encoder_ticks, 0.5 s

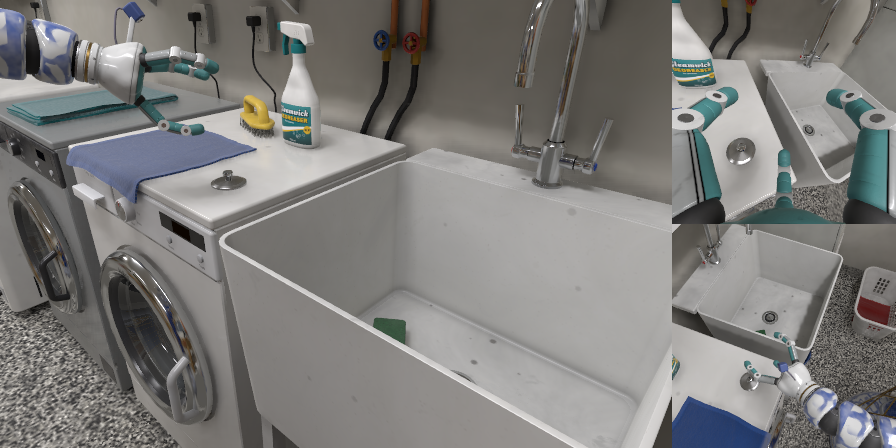R joints 9 -3 -28 27 57 18 0, 562 -393 490, 25 -92 -31, -96 -18 -23, 107, tips 0 -64 147, 52 30 147, -52 30 147. Torso joints 798. Camera -226 -580 643, 89 -3 -45, -4 -100 0
2148,2014,1729,2351,2698,2256,2052,107,0,-64,147,52,30,147,-52,30,147,798

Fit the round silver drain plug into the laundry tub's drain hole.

2224,2027,1652,2378,2979,2241,1773,71,0,-50,147,33,19,147,-33,19,147,798
